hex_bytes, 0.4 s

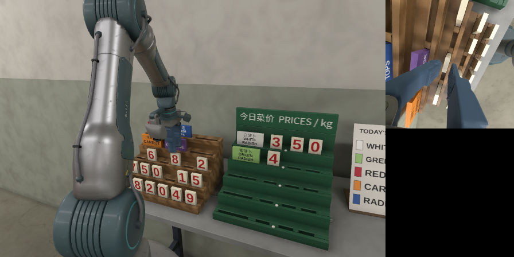R -101 412 888, 3 100 6, -44 7 -90, 20. Base. Camera 593, -2 35 94, 100 6 0

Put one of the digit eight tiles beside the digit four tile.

8037F88BB7FD7F3801C7D800800800
